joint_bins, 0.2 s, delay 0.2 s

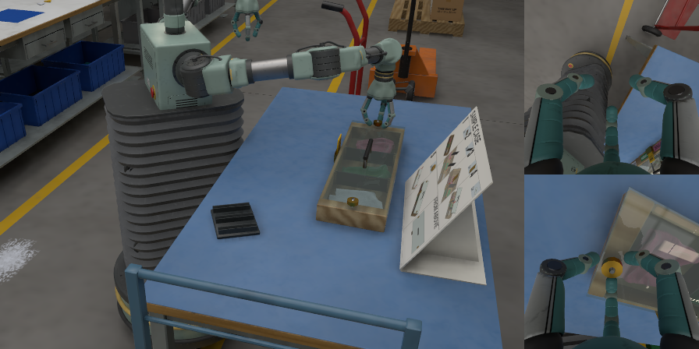R joints 102 29 -111 57 -104 101 -51, 636 -281 73, 0 0 -100, -72 -70 0, 39, tips 0 -27 146, 24 14 147, -23 13 147. L joints 123 62 -93 116 -115 135 20, 377 320 229, 0 0 -100, 97 24 0, 55, tips 0 36 146, 31 -17 147, -31 -17 146. Torso joints 266. Base. Camera -334 -1748 831, 31 81 -49, 94 -35 1

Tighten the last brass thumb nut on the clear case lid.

130 127 124 128 132 126 48 53 128 131 129 124 126 128 132 126 128 128 128 128 128 128 128 128 99 128 128 128 128 128 128 128 128 128 128 128 128 128
